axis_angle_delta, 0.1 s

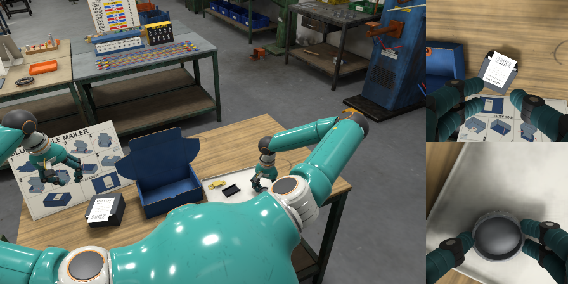R 366 -383 846, 1 0 -100, 87 49 1, 45, tips 0 -31 145, 12 31 147, -12 32 147. L 413 280 1162, 17 -13 -98, 1 99 -13, 26, tips 0 22 146, 12 -21 147, -12 -21 146. Base. Camera -358 86 1739, 76 -27 -59, -39 -92 -7

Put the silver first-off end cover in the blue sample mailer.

right position: 0.0 0.0 2.1; gripper: 3.0; thumb: 0.0 1.6 -0.4; index: 0.0 -1.2 -0.3; middle: 0.0 -1.3 -0.3
left position: 0.0 0.0 0.0; gripper: 2.6; thumb: 0.0 0.0 -0.1; index: 0.0 0.0 -0.1; middle: 0.0 0.0 0.0
base: 0.0 0.0 0.0
